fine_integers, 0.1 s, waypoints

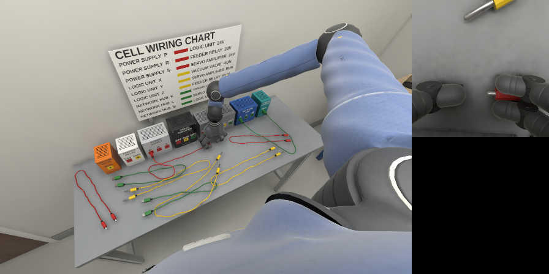R 646 -337 4, 0 1 -100, 0 100 1, 30, tips 0 -27 158, 15 25 159, -15 25 159. Base. Head -26 52. Camera 125 -41 828, 56 -27 -79, -44 -90 0
64603,-33749,381,14,31383,106,2984,0,-2744,15838,1517,2517,15947,-1517,2464,15929,0,0,0,-4512,8993

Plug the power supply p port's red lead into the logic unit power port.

61427,-32622,366,-124,31445,50,3123,0,-2735,15844,1517,2554,15964,-1517,2569,16079,-1,2,5,-4650,9013
